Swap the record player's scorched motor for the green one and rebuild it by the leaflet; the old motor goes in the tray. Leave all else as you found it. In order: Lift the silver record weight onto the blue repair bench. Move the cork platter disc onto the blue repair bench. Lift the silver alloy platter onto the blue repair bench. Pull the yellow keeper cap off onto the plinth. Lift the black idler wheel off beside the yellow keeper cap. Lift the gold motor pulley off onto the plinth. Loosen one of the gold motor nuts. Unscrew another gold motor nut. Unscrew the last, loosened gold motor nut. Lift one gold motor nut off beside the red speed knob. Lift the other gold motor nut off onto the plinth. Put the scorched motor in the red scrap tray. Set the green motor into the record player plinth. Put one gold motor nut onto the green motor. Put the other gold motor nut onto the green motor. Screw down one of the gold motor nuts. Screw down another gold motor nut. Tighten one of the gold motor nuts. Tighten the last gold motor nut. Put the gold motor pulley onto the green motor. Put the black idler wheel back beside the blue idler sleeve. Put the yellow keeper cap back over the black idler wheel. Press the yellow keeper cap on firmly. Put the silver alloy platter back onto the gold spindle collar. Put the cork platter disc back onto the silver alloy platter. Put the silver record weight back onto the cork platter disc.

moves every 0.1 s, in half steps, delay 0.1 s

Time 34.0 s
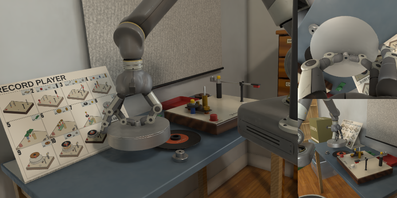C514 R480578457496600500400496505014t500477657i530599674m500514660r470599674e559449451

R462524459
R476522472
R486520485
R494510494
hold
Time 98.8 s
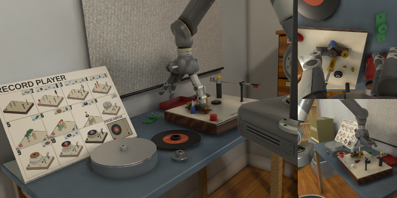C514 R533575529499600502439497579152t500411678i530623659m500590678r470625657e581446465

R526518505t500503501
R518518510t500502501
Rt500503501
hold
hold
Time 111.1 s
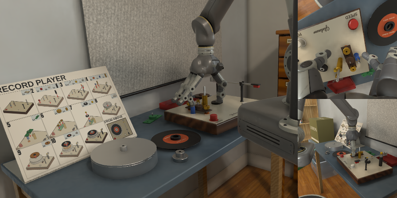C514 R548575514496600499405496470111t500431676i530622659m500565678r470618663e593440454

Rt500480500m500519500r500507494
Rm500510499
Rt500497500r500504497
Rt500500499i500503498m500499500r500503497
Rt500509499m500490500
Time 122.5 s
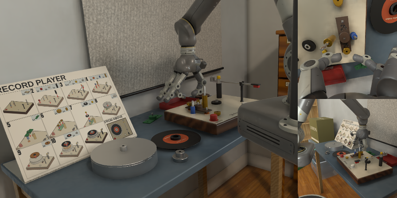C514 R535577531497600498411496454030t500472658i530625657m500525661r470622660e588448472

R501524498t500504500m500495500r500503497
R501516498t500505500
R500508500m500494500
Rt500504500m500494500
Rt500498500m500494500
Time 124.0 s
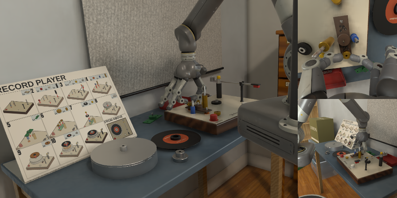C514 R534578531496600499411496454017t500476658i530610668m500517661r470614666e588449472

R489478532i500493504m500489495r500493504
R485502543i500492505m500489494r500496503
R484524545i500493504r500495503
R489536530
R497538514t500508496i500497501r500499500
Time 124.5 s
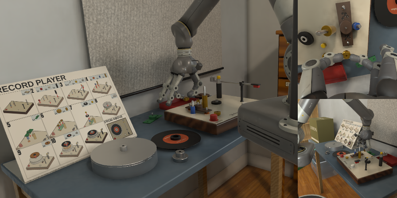C514 R531579540497600498411496454017t500476658i530600674m500517661r470605672e585454480

R501530503i500497501r500498501
R500522500t500506497m500492496
R500512500t500502499i500501500m500497499r500499501
Rt500499500i500502499m500501500
Rt500497500m500502500
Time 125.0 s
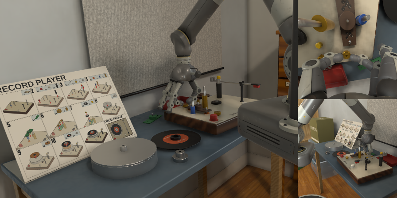C514 R531585541496600498411496454017t500477658i530598675m500517661r470603673e584456483

Rt500496500m500504500
R501502498t500495500m500505500
Rt500497500i500513493m500507500r500510493
Rt500499500i500519488r500515489
Ri500517489m500503500r500515489
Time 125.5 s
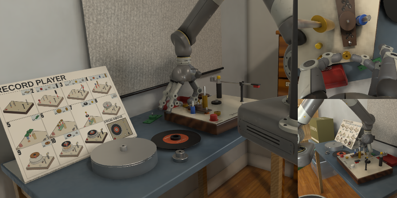C514 R531585541496600498411496454028t500472658i530606671m500524661r470608670e584456483

R500496500i500513490r500512490
R500482500t500501500i500509493r500508494
R500462500i500506495r500505496
R501440498
R504426495t500496500m500504500r500501499
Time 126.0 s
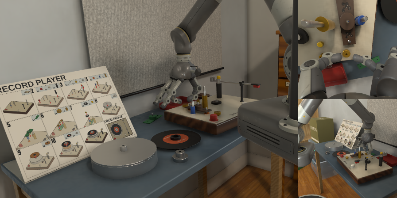C514 R531579541496600498411496454029t500473658i530624658m500525661r470624658e586453479

R508426488500504500500i500502498
R510436482500510500500
R509456480498520499500m500502499
R509474482497530501500
R510484484499534502500
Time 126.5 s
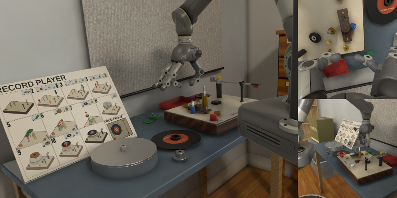C514 R533563537496600499407496464037t500469658i530623659m500529660r470625657e589446468

R510486482500536500500
R512486479500536500500
R512488479499534502500
R514492477497534501500
R514496477498534499500
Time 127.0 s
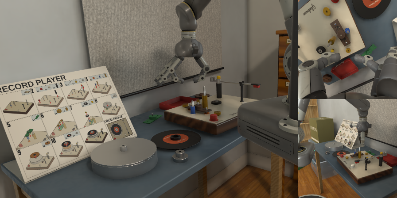C514 R537559531494600500400494501038t500469658i530623659m500530660r470625657e590442460

R512498479500534500500
R509500482500534500500
R510504484500534500500
R509510486499532502500
R510522482499522502500
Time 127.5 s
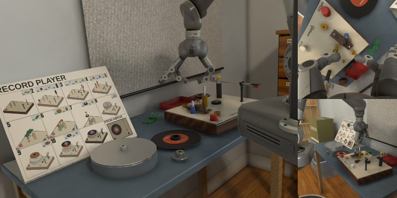C514 R539560527494600502405494530038t500469658i530623659m500530660r470625657e590440454

R512538479500512500500
R507552486
R505558493
R503552497
R501540498
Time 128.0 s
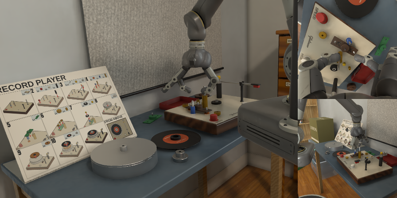C514 R541572523494600503408494538038t500469658i530623659m500530660r470625657e589442458

R500522500
hold
hold
hold
hold
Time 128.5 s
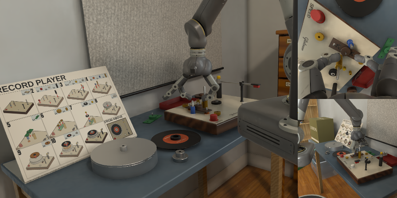C514 R541576523494600503408494538038t500469658i530623659m500530660r470625657e588442460

hold
hold
R501514498
R501530498
R500536500
R501532498t500505500i500502498m500496500
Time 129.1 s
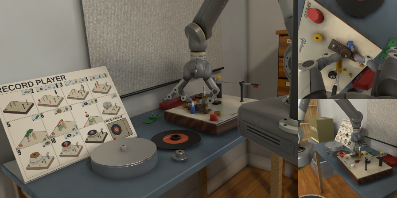C514 R541581523494600503408494538038t500469658i530623659m500530660r470625657e587444463

R501520498t500506500m500495500
Rt500501500
Rm500495500
R499500502m500495500
Rm500495500
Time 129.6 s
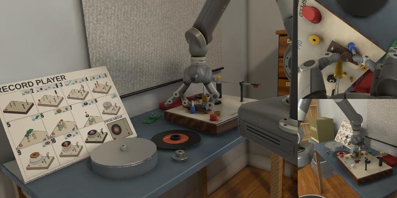C514 R541584523494600503408494538030t500470658i530622660m500523660r470625657e587445465

Rt500502499m500498499
Rt500507497i500499500m500492496r500494505
Rt500511496i500496503m500486493r500493506
Rt500511495i500493505m500485492r500493506
R500500500t500512495i500494504m500483492r500492506
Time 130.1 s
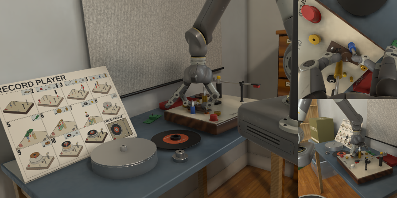C514 R542584523494600503408494538026t500472658i530611668m500522659r470618663e587445465

Ri500497502r500492506
Ri500499500r500492506
Rr500492505
R500498500r500492505
R500482500i500504497r500493504
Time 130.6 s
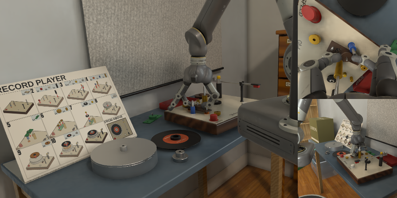C514 R542584523494600503408494538026t500472658i530603673m500521659r470606671e587445465

R500460500r500493504
R500442500
R500434500
R500434500r500497501
R499434502
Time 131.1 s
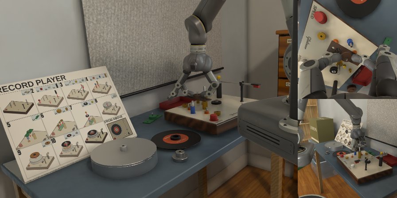C514 R542567523494600503408493538026t500472658i530602674m500521659r470598675e590440455

R498434506
R497438514r500497501
R496454528498496499500
R494472542498490499500
R490490547500478500500
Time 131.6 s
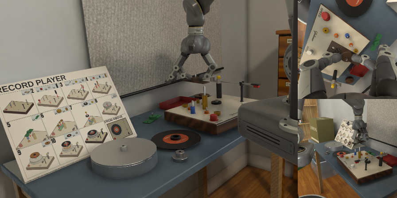C514 R540555530494600502406494532026t500472658i530602674m500521659r470595676e591440453

R490502545500468500500
R491512550500464500500
R488518557500464500500
R486526565502464501500
R486532569502464501500
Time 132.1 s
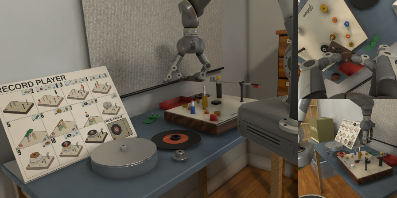C514 R537559543494600500400494502026t500472658i530602674m500521659r470595676e589446468

R487534572500464500500
R485534571502464501500
R485534571502464501500
R485532571502464501500
R485532571502464501500
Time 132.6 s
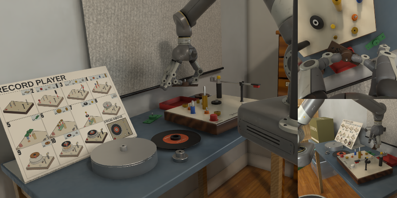C514 R534568563494600497406494467026t500472658i530602674m500521659r470595676e586460488

R486532569502464501500
R486530563502462501500
R487528555502464501500
R490524541502466501500
R492520533502470501500
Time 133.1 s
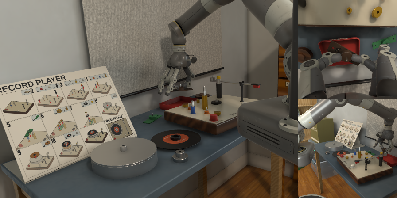C514 R530577580496600496425494434026t500472658i530602674m500521659r470595676e582477502

R494526534502484501500
R494536536
R495540526
R497536516
R498518506
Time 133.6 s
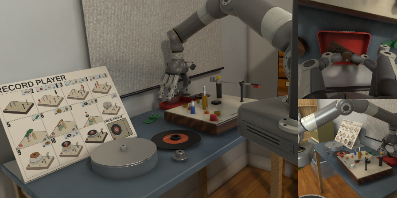C514 R529587587496600496427494431026t500472658i530602674m500521659r470595676e579488508

hold
R501498498
hold
hold
hold
hold
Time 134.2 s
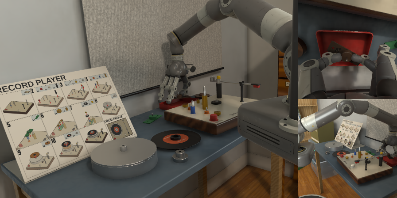C514 R529587587495600496427494432026t500472658i530602674m500521659r470595676e579488508

hold
R501512498501500496500
R499526496502502494500
R499538497
R501542498501502498500
R502536501
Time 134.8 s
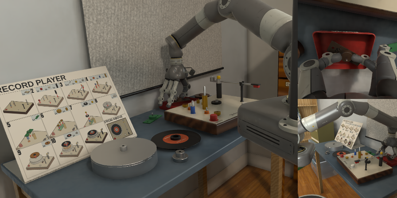C514 R529593587498600497427497432026t500472658i530602674m500521659r470595676e577491509

R500522500t500509496i500505497m500488495
R500510500t500503499i500502499m500496499
R500506500t500499500i500499501m500501500
Rt500498500m500502500
Rt500497500m500503500
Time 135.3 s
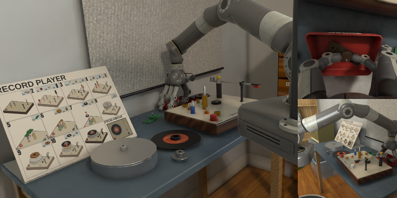C514 R529598587498600497426496433029t500471658i530602674m500523660r470596676e577492510

R501502498t500496500m500503500
R501500498i500504497m500504500r500505498
Rt500499500r500506497
R500498500i500504498r500506497
Ri500499501
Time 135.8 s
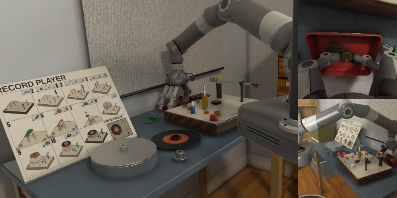C514 R529598587498600497426496433037t500468658i530605672m500528660r470600674e577492510

Ri500507496r500509495
Rt500501500i500512492r500514491
Ri500509493r500515490
R500496500i500508494r500513490
R500482500i500506495r500510493
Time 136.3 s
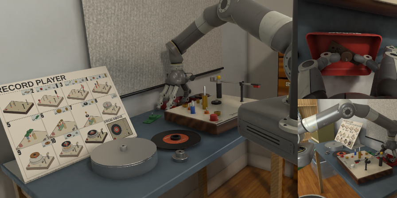C514 R529597587498600497426497432036t500469658i530613667m500528660r470616664e577492510

R499462497
R491444488i500505496r500504497
R484436479500498500500t500499500i500505496m500502500e507464481
R477456470500486500500i500505496
R472482465500472500500i500505495m500501500
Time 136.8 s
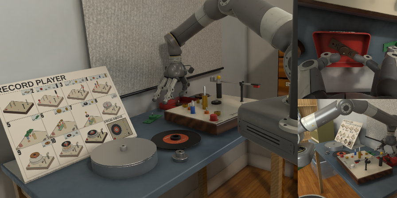C514 R526585584498600498428497431037t500469658i530620661m500529660r470625657e578484506

R461500454497466501500i500504496
R454506445497466501500i500504496
R451508440498464499500i500503497
R450508438500464500500
R449508440499466502500
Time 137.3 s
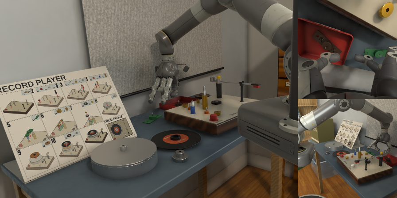C514 R513586568499600496457496410038t500468658i530620661m500529660r470625657e575480502

R449506440497466501500i500503497
R448508437497464501500i500503497
R451510440497464501500i500503497
R462508452497468501500i500507494
R470508464499472502500
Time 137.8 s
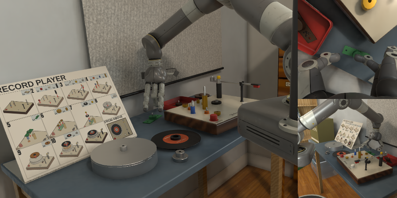C514 R501588553500600494486494401038t500468658i530617663m500529660r470625657e570478499

R476514472500482500500i500507493
R483518477i500503497
R489514488i500502498
Ri500503498
Ri500504496
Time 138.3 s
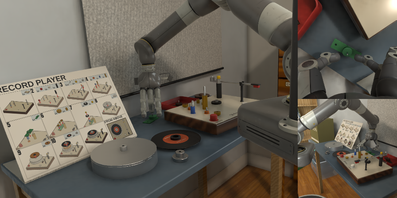C514 R496591547500600494497494400038t500468658i530623659m500529660r470625657e568479499

Ri500502498
hold
hold
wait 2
R499514496500498500500
R499528491
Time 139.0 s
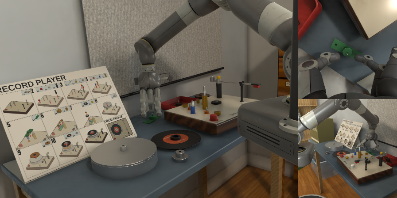C514 R496592547500600494498494400038t500468658i530625657m500529660r470625657e568480499

R498536493500498500500
R499532497t500505500m500496500
R501522498m500495500
Rt500505500m500495500
Rt500498500m500495500
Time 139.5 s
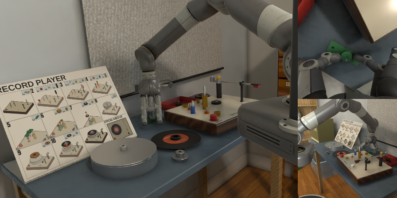C514 R496599546500600494498494400031t500471658i530625657m500526660r470625657e567482500

R500500500m500495500
Rt500502498i500497502m500494497r500499501
Rt500508497i500493506m500490495r500495504
Rt500512495i500493506m500486492r500491507
Ri500492506r500492506
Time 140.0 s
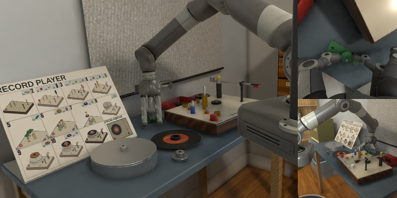C514 R496599546500600494498494400027t500472657i530620661m500522659r470619661e567482500

Rt500512496i500492506m500484493r500492506
Ri500492506r500492505
Ri500492505r500492505
Rt500511495i500492505r500492505
R501496498i500492505m500483492r500492505
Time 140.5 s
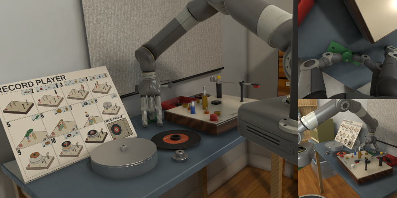C514 R495599546500600495498495400026t500473658i530608669m500522660r470609669e567482500

R501480498i500492505r500492505
R500460500i500492504r500491504
R504438499
R510426497r500495502
R518434491500508500500i500497501
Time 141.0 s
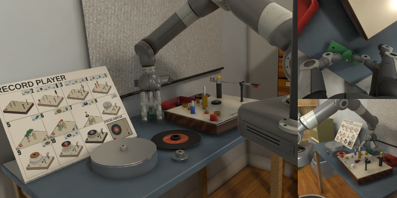C514 R496586546500600495498495400026t500473658i530597675m500522660r470596675e569476497

R524454487500518500500
R523472489498528499500
R520480492498534499500
R520486492500534500500
R521484488500534500500
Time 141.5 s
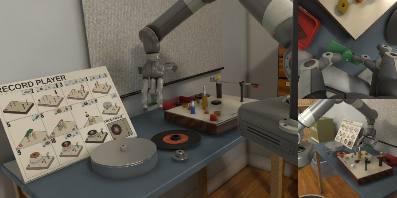C514 R502578543498600495473495404026t500473658i530595676m500522660r470595676e574467491

R526484486498536499500
R528484487498536499500
R530482487500536500500
R531482485500536500500
R531484485500534500500
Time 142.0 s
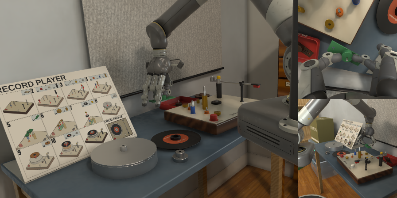C514 R510574539496600495441494419026t500473658i530595676m500522660r470595676e579459485

R529484485500534500500
R529482485498536499500
R531482485498536499500
R531484485500534500500
R531484485500534500500
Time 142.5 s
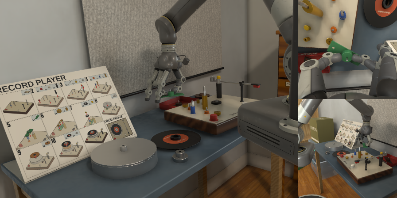C514 R517570535495600496419494441026t500473658i530595676m500522660r470595676e583452477

R529482485500536500500
R530482487498536499500
R531482485498534499500
R529484485501534498500
R529484485501536498500
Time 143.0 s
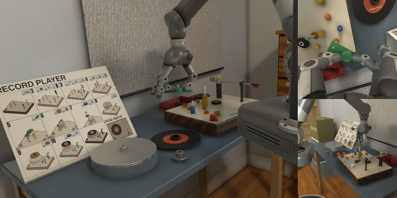C514 R525566531494600498404494471026t500473658i530595676m500522660r470595676e586446467

R529484485500536500500
R531482485500536500500
R531482485500534500500
R529484485498534499500
R528486487498536499500
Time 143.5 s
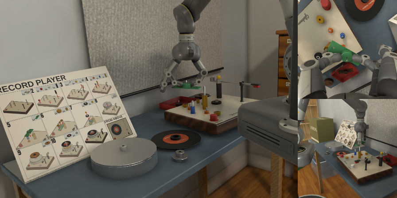C514 R534561526494600501401494509026t500473658i530595676m500522660r470595676e589442458

R525488490500536500500
R520494490500534500500
R519502490500528500500
R520514490499520497500
R515530493501510498500
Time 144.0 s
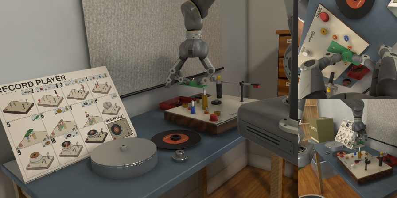C514 R540560524494600502407494536026t500473658i530595676m500522660r470595676e591440452

R508546496500502500500
R503554499
R503554499
R500546500
R500538500
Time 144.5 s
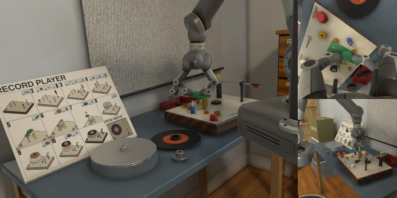C514 R541574523495600502408494538026t500473658i530595676m500522660r470595676e589442459

R500522500
hold
hold
hold
hold
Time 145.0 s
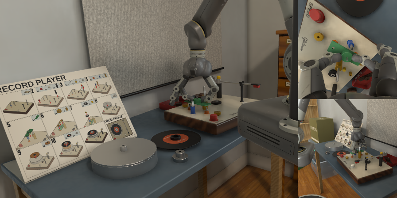C514 R541578523495600502408494538026t500473658i530595676m500522660r470595676e588443461

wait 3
R501506498498502499500t500511494m500484493
R501512496499504497500
R501516496
R501514498
R500508500
